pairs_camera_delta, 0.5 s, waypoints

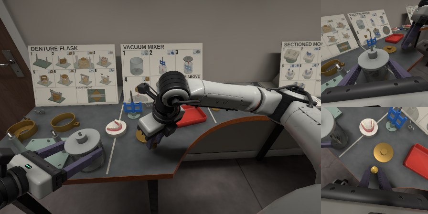R -25 122 518, -20 62 76, 76 -39 52, 25. L -239 128 479, 42 -20 89, 89 28 -36, 95. Base. Head -30 37. Camera 466, 0 -80 -60

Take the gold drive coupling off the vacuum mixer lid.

R: position x=+19 y=+27 z=+24 rotation rx=+0.2 ry=+1.4 rz=+0.6 grip=-25 | L: position x=+0 y=+0 z=+0 rotation rx=+0.2 ry=-0.3 rz=+0.0 grip=-10 | base forward=+0 left=+0 turn_left=+0.0
